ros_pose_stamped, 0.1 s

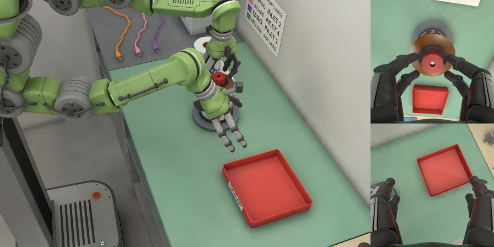R 607 -331 236, 53 -13 -84, -25 -97 0, 126, tips 18 -74 147, 18 74 147, -18 74 147, -18 -74 147. L 643 -68 197, 0 0 -100, 98 19 0, 48, tips 18 32 147, 18 -32 147, -18 -32 147, -18 32 147. Base. Camera 271 -1090 1128, 17 66 -73, 97 -24 0
right_pose: {position: {x: 0.6071, y: -0.3310, z: 0.2365}, orientation: {x: 0.950, y: -0.119, z: 0.285, w: 0.035}}
right_gripper: {position: 0.1261}
right_thumb: {thumb_x: 0.0184, thumb_y: -0.0739, thumb_z: 0.1467}
right_index: {index_x: 0.0184, index_y: 0.0737, index_z: 0.1467}
right_middle: {middle_x: -0.0184, middle_y: 0.0737, middle_z: 0.1467}
right_ring: {ring_x: -0.0184, ring_y: -0.0737, ring_z: 0.1467}
left_pose: {position: {x: 0.6429, y: -0.0684, z: 0.1972}, orientation: {x: -0.638, y: -0.770, z: 0.000, w: 0.001}}
left_gripper: {position: 0.0481}
left_thumb: {thumb_x: 0.0184, thumb_y: 0.0321, thumb_z: 0.1469}
left_index: {index_x: 0.0184, index_y: -0.0320, index_z: 0.1468}
left_middle: {middle_x: -0.0184, middle_y: -0.0320, middle_z: 0.1468}
left_ring: {ring_x: -0.0184, ring_y: 0.0319, ring_z: 0.1466}
base: {forward: 0.0000, left: 0.0000, turn_left: 0.000}

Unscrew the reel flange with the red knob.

right_pose: {position: {x: 0.6070, y: -0.3312, z: 0.2365}, orientation: {x: 0.950, y: -0.119, z: 0.285, w: 0.035}}
right_thumb: {thumb_x: 0.0184, thumb_y: -0.0738, thumb_z: 0.1467}
right_index: {index_x: 0.0184, index_y: 0.0736, index_z: 0.1467}
right_middle: {middle_x: -0.0184, middle_y: 0.0736, middle_z: 0.1467}
right_ring: {ring_x: -0.0184, ring_y: -0.0736, ring_z: 0.1467}
left_pose: {position: {x: 0.6432, y: -0.0684, z: 0.1933}, orientation: {x: -0.810, y: -0.586, z: 0.000, w: 0.002}}
left_gripper: {position: 0.0484}
left_thumb: {thumb_x: 0.0184, thumb_y: 0.0316, thumb_z: 0.1472}
left_index: {index_x: 0.0184, index_y: -0.0323, index_z: 0.1468}
left_middle: {middle_x: -0.0184, middle_y: -0.0323, middle_z: 0.1468}
left_ring: {ring_x: -0.0184, ring_y: 0.0325, ring_z: 0.1469}
